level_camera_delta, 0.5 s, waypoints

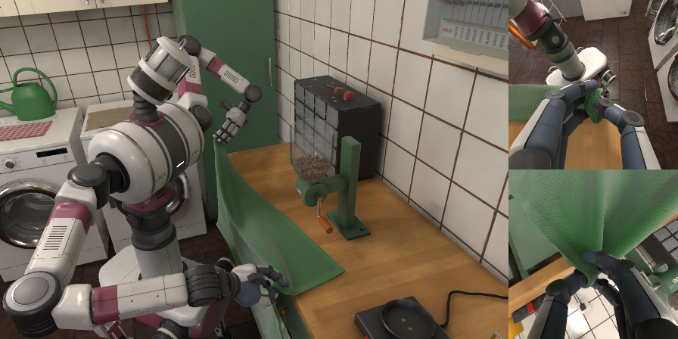R 13 728 692, 68 55 49, -24 -46 85, 0, tips 0 -5 145, 23 -6 143, 0 13 149, -23 -5 144. L -184 654 1450, -65 66 -39, -33 22 92, 0, tips 0 4 142, 23 -3 144, 0 -14 148, -23 -3 144. Camera 1640, -3 49 87, 100 6 0

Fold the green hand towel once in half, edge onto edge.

R514496500499498503500t500515492i500499500m500485495r500500500 L570540520518501471501t500492496i500500499m500512496r500501500
